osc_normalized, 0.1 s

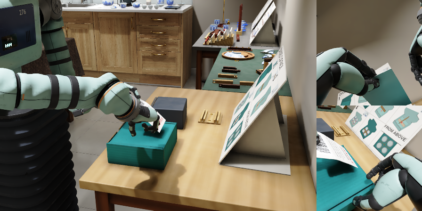R 520 -116 116, -24 40 -88, 86 51 0, 25, tips 12 13 105, 13 66 105, 5 37 63. L 467 -27 157, 90 -21 -39, -42 -11 -90, 0, tips 13 -35 104, 18 -42 105, 3 -45 105. Base. Camera 781 -904 521, -25 89 -37, 96 26 -1

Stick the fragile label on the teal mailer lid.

[0.000, 0.000, 0.000, 0.000, 0.000, 0.000, 0.37, 0.000, 0.000, 0.000, 0.000, 0.000, 0.000, 0.000, 0.000, 0.000, 0.002, 0.004, -0.047, -0.042, 0.001, 0.000, 1.00, 0.000, 0.000, 0.000, 0.000, 0.000, 0.000, 0.000, 0.000, 0.000, 0.000, 0.000, 0.000]
